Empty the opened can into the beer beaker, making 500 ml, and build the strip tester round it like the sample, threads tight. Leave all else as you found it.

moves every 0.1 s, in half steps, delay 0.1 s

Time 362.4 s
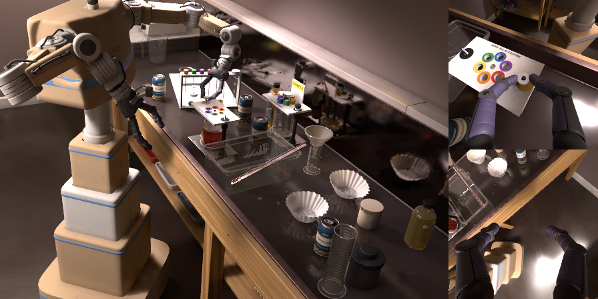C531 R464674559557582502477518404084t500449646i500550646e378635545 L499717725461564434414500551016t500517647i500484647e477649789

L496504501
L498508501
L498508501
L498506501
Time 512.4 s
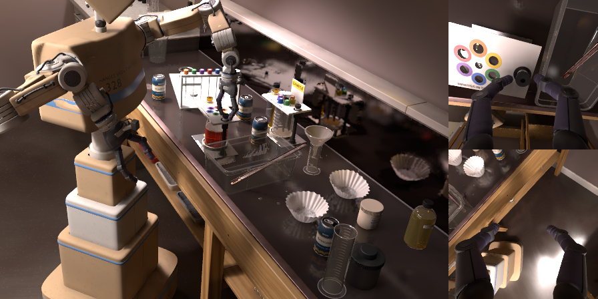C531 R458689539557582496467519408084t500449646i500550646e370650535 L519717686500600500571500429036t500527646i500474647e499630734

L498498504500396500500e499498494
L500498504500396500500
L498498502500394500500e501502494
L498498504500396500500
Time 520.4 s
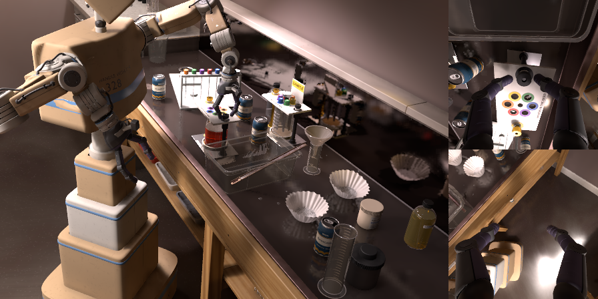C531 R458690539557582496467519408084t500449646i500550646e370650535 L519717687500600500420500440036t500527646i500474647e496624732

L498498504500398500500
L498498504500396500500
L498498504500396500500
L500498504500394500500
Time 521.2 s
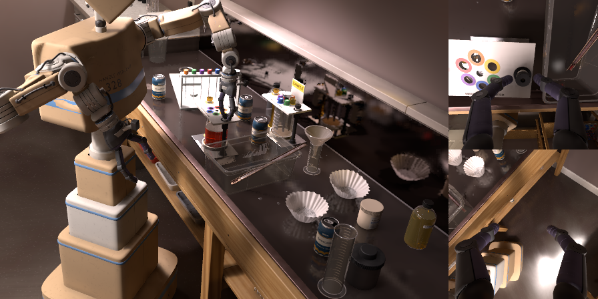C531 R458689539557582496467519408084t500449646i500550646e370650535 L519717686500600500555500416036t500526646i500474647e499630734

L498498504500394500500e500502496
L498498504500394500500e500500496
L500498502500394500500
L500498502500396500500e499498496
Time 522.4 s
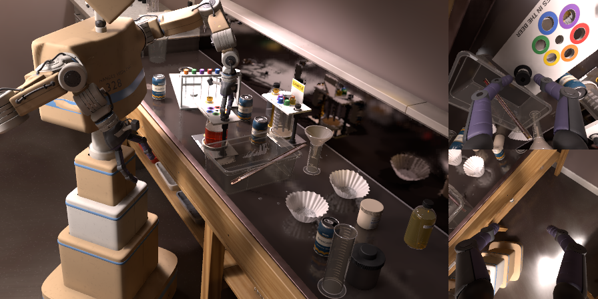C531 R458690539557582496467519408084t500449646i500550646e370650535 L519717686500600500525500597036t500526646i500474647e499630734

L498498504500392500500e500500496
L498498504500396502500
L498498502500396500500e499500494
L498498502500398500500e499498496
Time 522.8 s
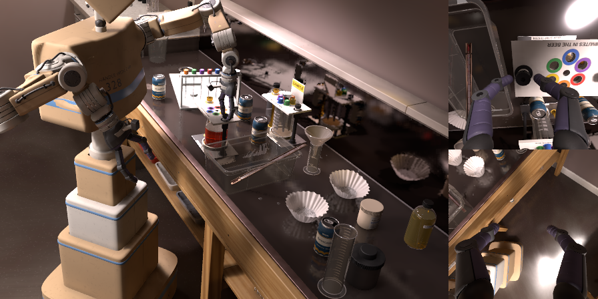C531 R458690539557582496467518408084t500449646i500550646e370650535 L519718687500600500441500581036t500526646i500474647e499630734

L500496502498416500500
L500498504498436500500
L498500504500466500500
hold
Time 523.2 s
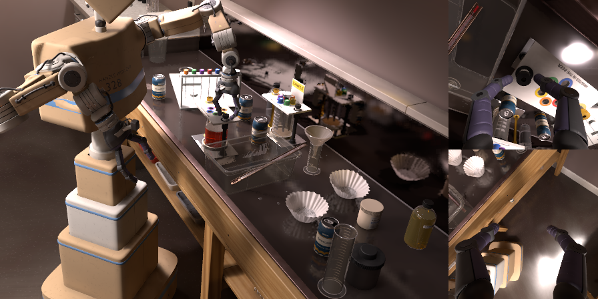C531 R458689539557582496467518408084t500449646i500550646e370650535 L519718686500600500411500546036t500526646i500474647e499631735

L498498502500498500500
hold
Lt500495500i500505500
hold
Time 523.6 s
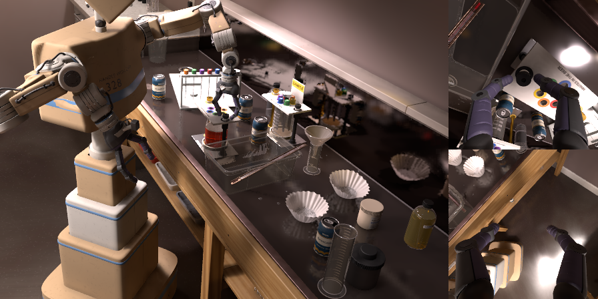C531 R458690539557582496467519408084t500449646i500550646e370650535 L519718686500600500410500544036t500526646i500474647e499631734

Li500505500
Lt500496500i500505500
Lt500496500i500505500
Lt500496500i500505500
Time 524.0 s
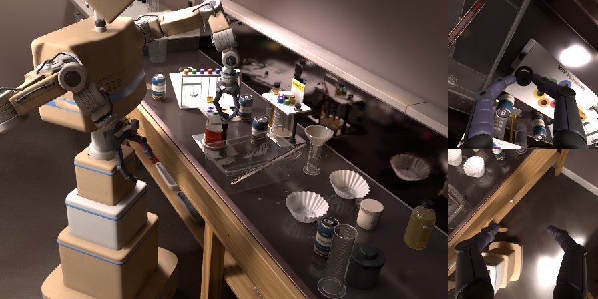C531 R458690539557582496467518408084t500449646i500550646e370650535 L519718686500600500410500544024t500521646i500480647e499631734

Lt500501500i500505500
Lt500496499i500507498
L500498504t500490496i500513494
Lt500485495i500518492
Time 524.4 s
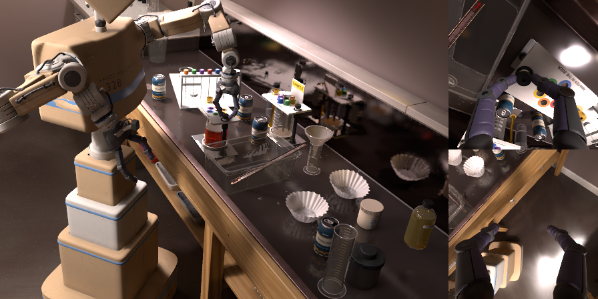C531 R458690539557582496467519408084t500449646i500550646e370650535 L519718686500600500410500544020t500520646i500483647e499631734

L498498504500504500500
L498496504500522500500t500486495i500518493
L500496504500546500500
L500498504500568500500e493484493
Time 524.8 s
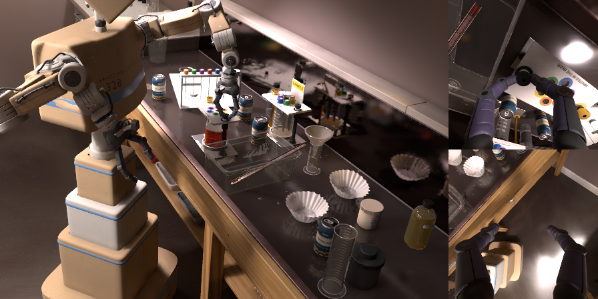C531 R458690539557582496467518408084t500449646i500550646e370650535 L519718686500600500416500554019t500519646i500483646e499631734

L498498502500584500500
L498496504500592500500
L500496504498592500500
L500498504498592500500
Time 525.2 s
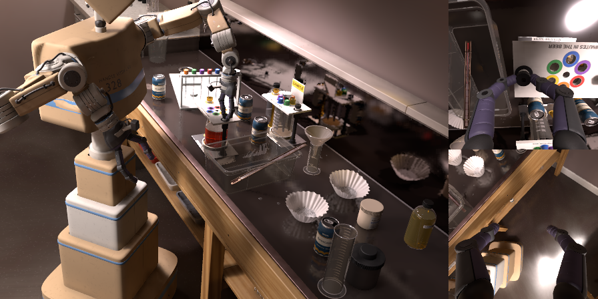C531 R458690539557582496467519408084t500449646i500550646e370650535 L519718686500600500462500592019t500518646i500483646e498628733

L500498504500596498500e491482489
L500496504500596498500
L500496504500594500500e499498494
L500498504500594500500
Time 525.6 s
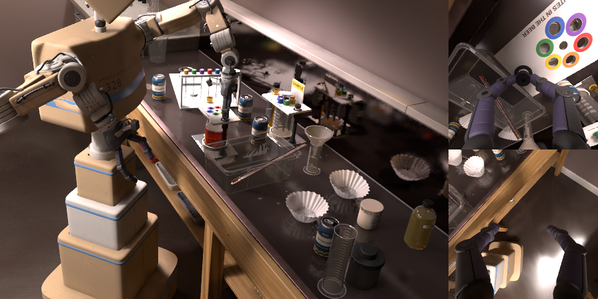C531 R458690539557582496467519408084t500449646i500550646e370650535 L519718686500600500529500596019t500518646i500482647e497625733

L500498504500594500500e501504494
L498496502500594498500
L500498502500592498500e502506496
L500498504500578500500
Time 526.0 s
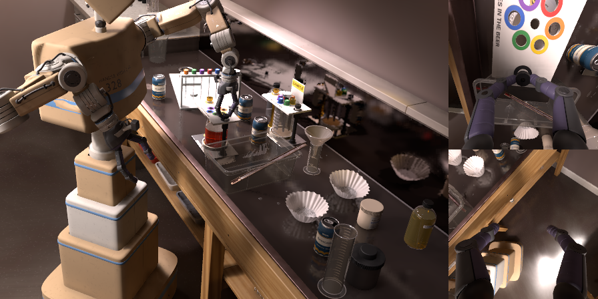C531 R458690539557582496467518408084t500449646i500550646e371650535 L519718686500600500583500556019t500518646i500482647e496625732

L500498504500560500500i500520491
L500498504500532500500
L500496504500512500500
hold
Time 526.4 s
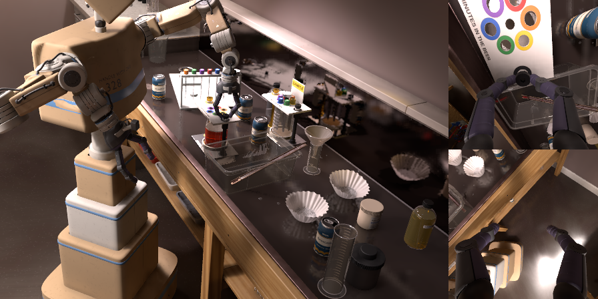C531 R458690539557582496467519408084t500449646i500550646e370650535 L519718686500600500597500522019t500518646i500482646e497625732

hold
L500498504500520498500t500485494i500525489
L500498504500544498500t500476488i500537479e504508499
L500496504500558500500t500471484i500543473
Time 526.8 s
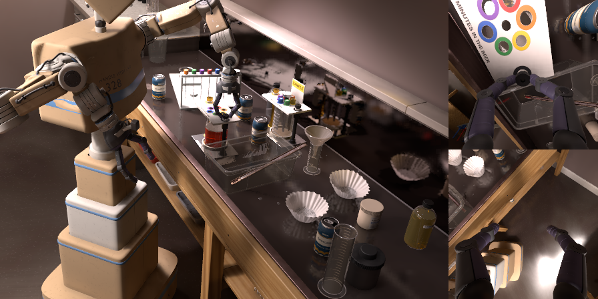C531 R458689539557582496467519408084t500449646i500550646e370650535 L519718686500600500599500511019t500517646i500482646e496625732

L500496504500562500500t500470484i500544472
L498496502500562500500t500471484
L498496504500564500500e500504498
L500496504498560500500
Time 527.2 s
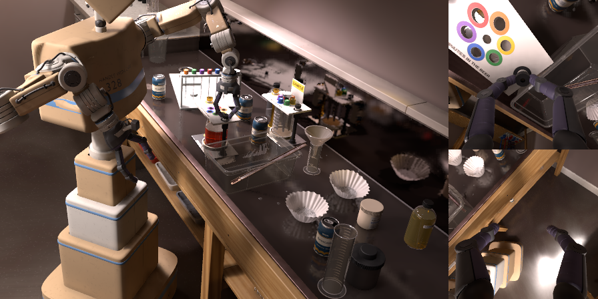C531 R458690539557582496467518408084t500449646i500550646e370650535 L519718686500600500592500462017t500517645i500483646e497625732

L500496504498556500500
L500496504500544498500
L500496504500534498500
L500496504500528500500e504508499
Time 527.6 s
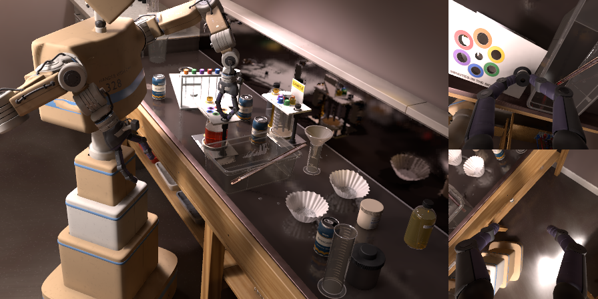C531 R458689539557582496467519408084t500449646i500550646e370650535 L519718686500600500576500435018t500517645i500483646e496625732

L500496504500526500500
L500496504500526500500
L500496504500524498500
L500496504498520498500
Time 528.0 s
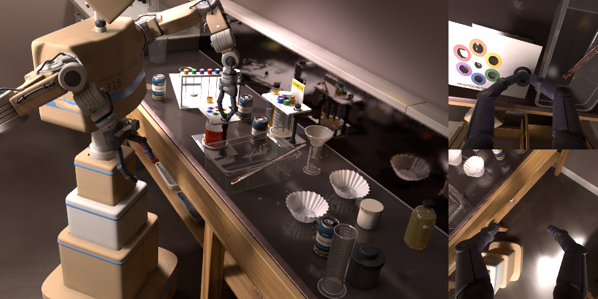C531 R458690539557582496467518408084t500449646i500550646e370650535 L519718686499600500562500422018t500517645i500483646e497625732

L500496504498518500500
hold
L500496504500504500500
hold
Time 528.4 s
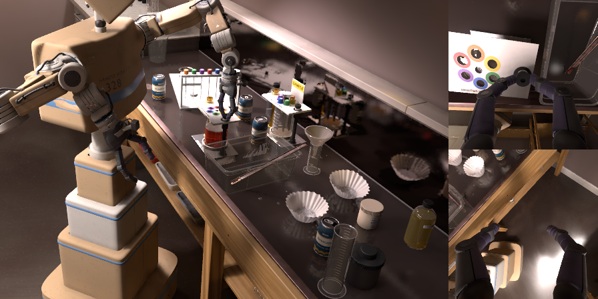C531 R458690539557582496467518408084t500449646i500550646e370650535 L519718686499600500554500416018t500517645i500483646e497625733

hold
L500496504500516498500
L500496504500530498500
L500496504500524500500e502504496
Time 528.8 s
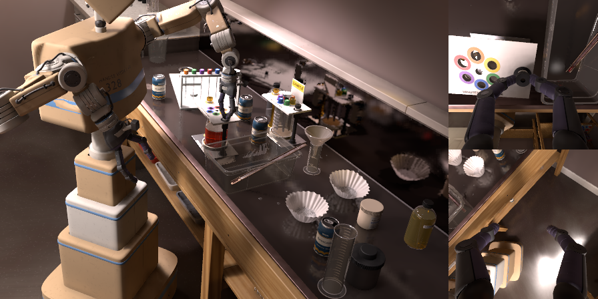C531 R458690539557582496467519408084t500449646i500550646e370650535 L519718686500600500548500412018t500517645i500483646e496625732

hold
hold
hold
L500496504500516498500
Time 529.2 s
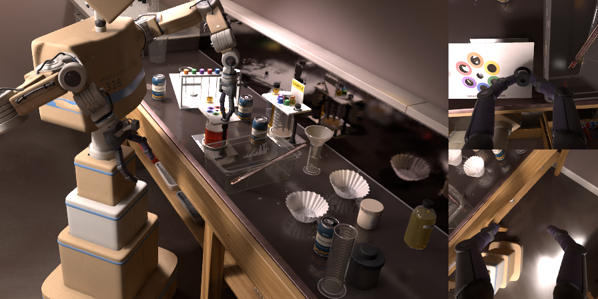C531 R458690539557582496467518408084t500449646i500550646e370650535 L519718686499600500542500409018t500517645i500483646e497625732

L500496504500530498500
L500496504500524500500
hold
hold
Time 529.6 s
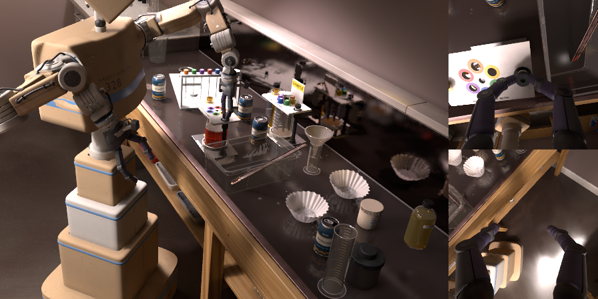C531 R458690539557582496467519408084t500449646i500550646e370650535 L519718686499600500529500404018t500517645i500483646e496625732

L500496504498516498500
L500496504498530498500e504508502
L500496504500524500500
L500496504500510500500
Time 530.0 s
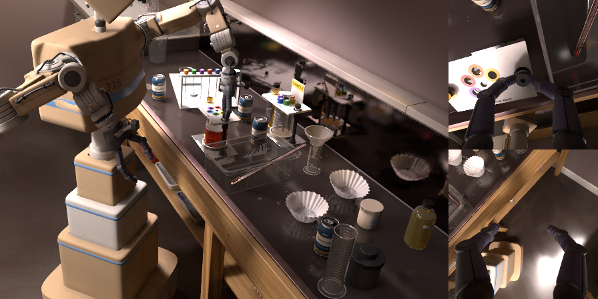C531 R458690539557582496467519408084t500449646i500550646e370650535 L519718686500600500517500402018t500517645i500483646e497625733

hold
hold
L500496504500516500500
L500496504500530500500
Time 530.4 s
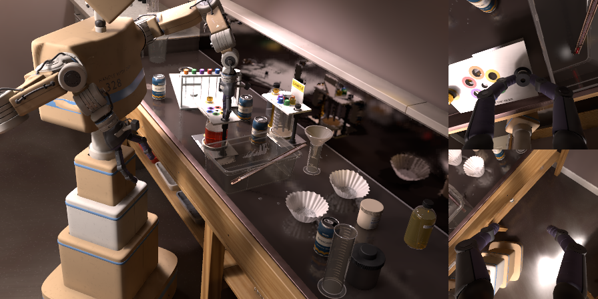C531 R458690539557582496467519408084t500449646i500550646e370650535 L519718686500600500515500401018t500517645i500483646e497626733

L500496504500524500500
hold
hold
L500496504498518498500
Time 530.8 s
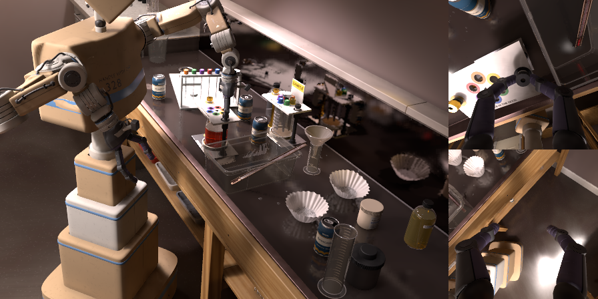C531 R458690539557582496467519408084t500449646i500550646e370650535 L519718686500600500503500400018t500517645i500483646e497625732

L500496504498532498500
L500496504500526500500e500504496
hold
hold
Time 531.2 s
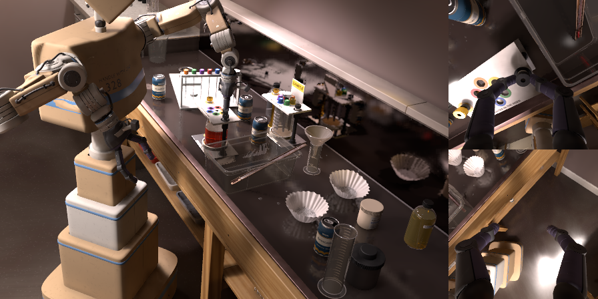C531 R458690539557582496467518408084t500449646i500550646e370650535 L519718686500600500488500401018t500517645i500483646e497625732

hold
L500496504500518498500
L500496504500530500500
L500496504498524500500
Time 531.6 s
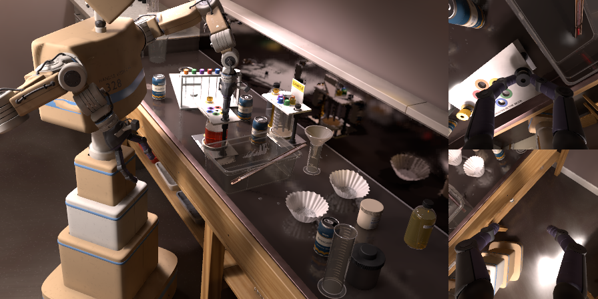C531 R458690539557582496467518408084t500449646i500550646e371650535 L520718686500600500481500402018t500518645i500483646e497625732

L494496503500510500500
hold
hold
L493496505t500477489i500533481
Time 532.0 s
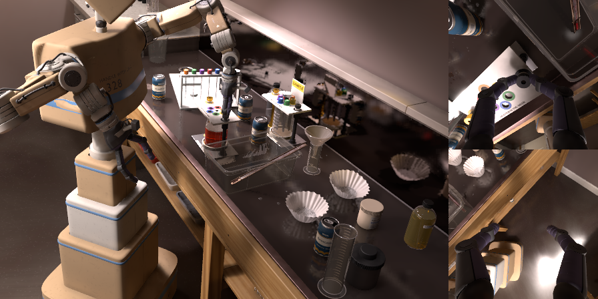C531 R458690539557582496467518408084t500449646i500550646e370650535 L520718686501600500474500403017t500517645i500484646e496625732

Lt500492497i500513495
Lt500501500i500499500
Lt500503500i500497500
Lt500504500i500496500
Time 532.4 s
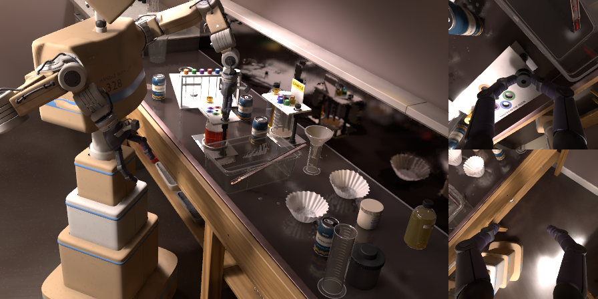C531 R458689539557582496467519408084t500449646i500550646e370650535 L520718686501600500474500403021t500520646i500482646e496624732

Lt500509500i500490500
Lt500510500i500489500
Lt500505500i500493500
Li500498500
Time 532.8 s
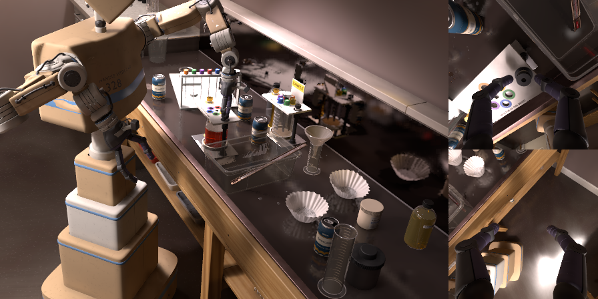C531 R458689539557582496467519408084t500449646i500550646e370650535 L519717687500600500474500403040t500529646i500473647e496624732

Lt500498500
L498498502498496500500
L498498502498478500500
L498498504500456500500
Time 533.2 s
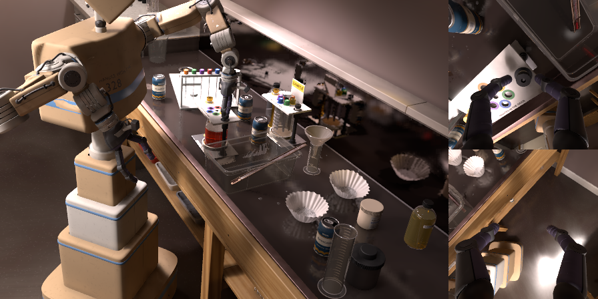C531 R458690539557582496467519408084t500449646i500550646e370650535 L519718686500600500477500403039t500528646i500472647e496625732

L498498504500430500500
L498498502500408500500
L500498502500398500500
L500498504500400500500
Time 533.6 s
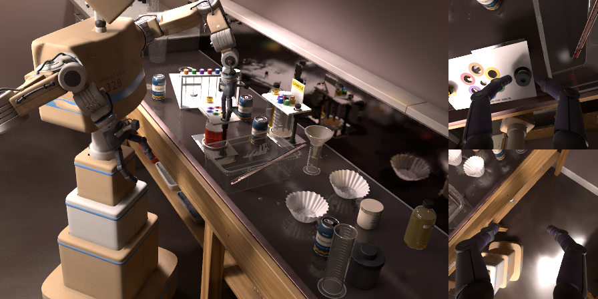C531 R458690539557582496467519408084t500449646i500550646e370650535 L519718686500600500531500405039t500528646i500472647e498627733

L498498504500400500500
L498498504500402500500e504510499
L498498502500416500500e499498494
L498498502500438500500
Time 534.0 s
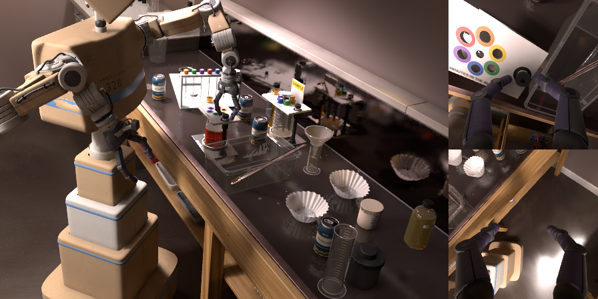C531 R458689539557582496467519408084t500449646i500550646e370650535 L519718687500600500586500449039t500528646i500472647e499630734

L498498502500466500500
hold
hold
hold
